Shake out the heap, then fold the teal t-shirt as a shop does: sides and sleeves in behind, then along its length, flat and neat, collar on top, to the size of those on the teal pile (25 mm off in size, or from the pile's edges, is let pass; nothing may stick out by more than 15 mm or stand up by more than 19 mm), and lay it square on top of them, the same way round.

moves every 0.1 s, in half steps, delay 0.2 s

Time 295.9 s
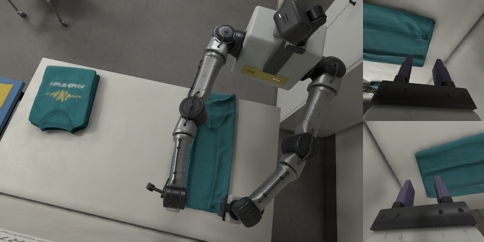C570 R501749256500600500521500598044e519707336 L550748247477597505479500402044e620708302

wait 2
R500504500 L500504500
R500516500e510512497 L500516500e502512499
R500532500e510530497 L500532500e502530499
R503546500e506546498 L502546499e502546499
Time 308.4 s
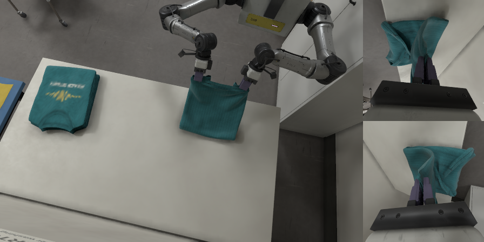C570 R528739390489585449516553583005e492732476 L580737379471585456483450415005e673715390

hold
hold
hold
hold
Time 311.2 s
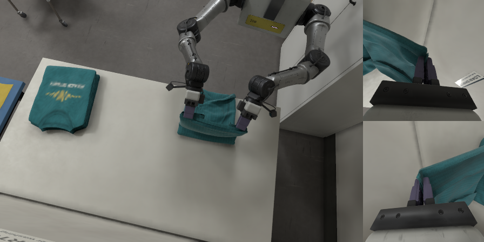C570 R514718334483557420510582556005e517723447 L566717323464556426489418443004e652710396

hold
hold
R499500498
hold
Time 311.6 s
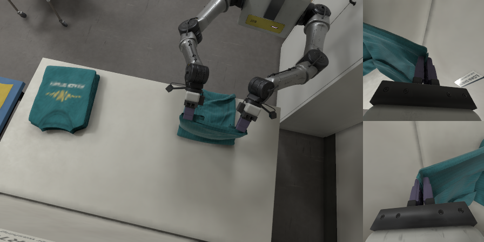C570 R513718333482556419510583555005e518723446 L566717321464555425490417445004e651711396

hold
L499500498
hold
hold
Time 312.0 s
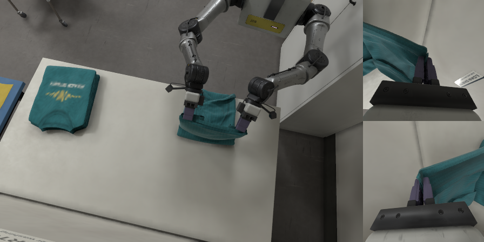C570 R513718332482556419510583555005e518723445 L566717321464555425489417445004e651711396

L500500500
hold
hold
hold
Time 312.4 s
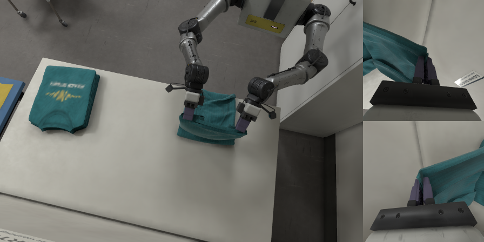C570 R513718332482556419510583555005e518723445 L566717321464555425489417445004e651711396

hold
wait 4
R503502513 L503502513
R508506528 L506506529503500500500
R509516548502500499500 L510516549
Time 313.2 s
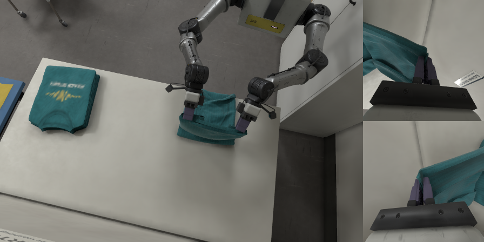C570 R513718333482556419510583555005e518723445 L566717321464555425490417445004e651711396

R512524563e444522548 L513522565504500499500
R513530571504500499500 L517528569
R514532569 L515530566504500499500
R513538565 L512538563e535510491
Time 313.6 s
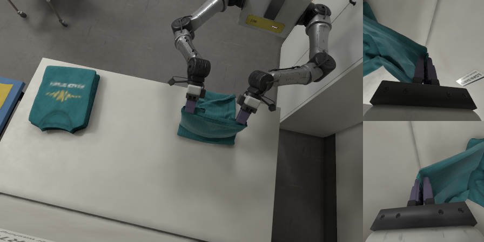C570 R516721344482557420510582556005e510727453 L568720332464556426490418443004e659712393

R512540561 L512542561500500500500e530510492
R511546559499500498500 L512546561
R510550558497500500500 L511550559
R508552556 L510552558497500500500
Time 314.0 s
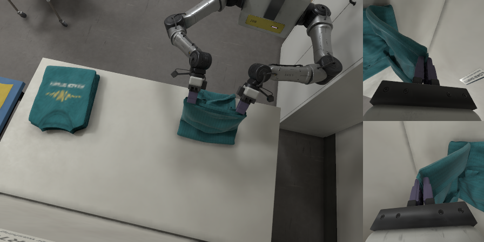C570 R519730357482558420511582557005e500733463 L571729346464557426490419443004e667714391

R510552555498500501500 L510552555
R510552555497500500500 L510554555497500500500
R511552553496500501500 L509552553496500501500
R510554552496500501500 L509554553496500501500
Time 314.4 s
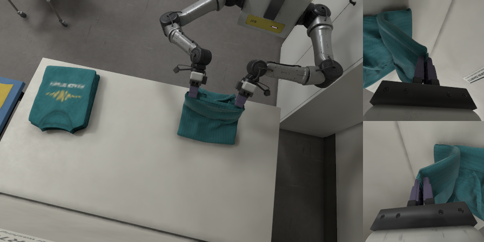C570 R521741369482556419510583555005e494740474 L573739358464556425490418444004e671719389

R509554550496500501500 L510554552496500501500e502520499
R509556550494500500500e482520552 L509556550494500500500e497524497
R509556550493500501500 L509554550493500501500e494530500
R509556548491498502500 L509556550491500502500e492532499
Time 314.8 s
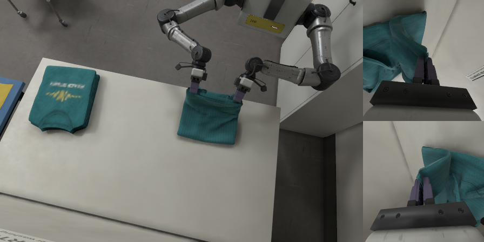C570 R523752381482553417510585552005e490747485 L575751369463553423490416447004e672724389

R509558548491498502500 L509558548491498502500
R511558546491500502500 L511558546490500501500
R509556545488500502500 L509556545488500502500
R507552539487500503500 L508552540488500502500
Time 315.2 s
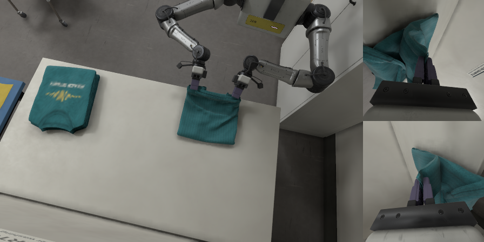C570 R525764391481548414508588547005e487752496 L577763380463547420492413452004e671731389

R507546533488500502500 L506544535488500502500
R504532523491500502500 L504532523491500502500
R503518513 L502520512
R501508504 L501508504497500500500
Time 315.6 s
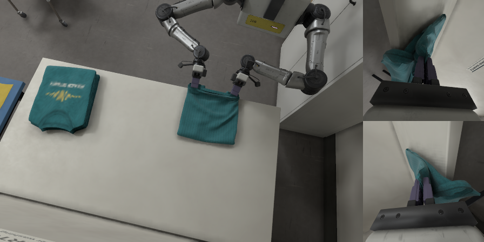C570 R527775399481540411507592540005e486757505 L579773388462540417493409460004e668739390

hold
hold
hold
hold
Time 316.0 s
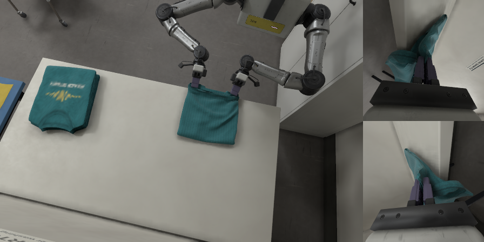C570 R527776400481539410507592539005e486759507 L579775389462539416493408461004e667741390

R500500503497500500500 L500500503498500501500
R500500506496500501500 L500502503
R500502513496502501500 L501504507496500501500
R503502516494502502500 L502504512493500501500
R501504517493500501500 L500504513493500501500
R501504517493500501500 L500504513493500501500
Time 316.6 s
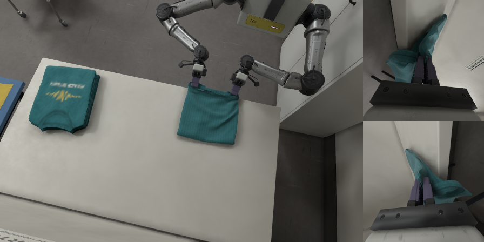C570 R527776401480537409507593537005e486759508 L579775390462537415494408462004e667742390

R500502516494500502500 L499504511494500502500e487496503
R500500513494500502500 L501504510494500502500e491498502
R501502510 L500500506
R501502507497500500500 L501502504
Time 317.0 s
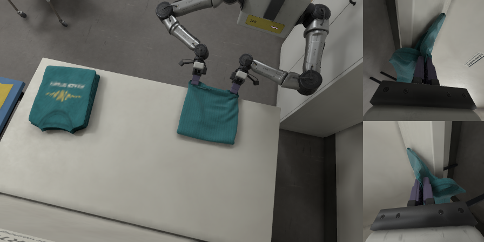C570 R527777405479532408505595532005e486760512 L579776393461532414495406467004e665742391

hold
hold
hold
hold
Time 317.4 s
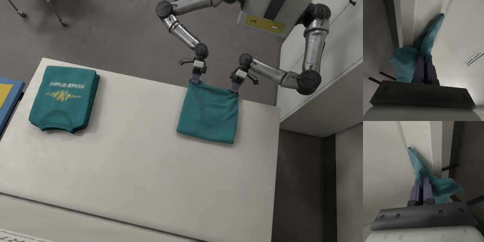C570 R527777407479530407505595530005e486760514 L579776394461531413495405468004e664742391

R500500500500500500514 L500500500499500498515
R500500500500500500506 L500500500499500498507
hold
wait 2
L500500500498500501497
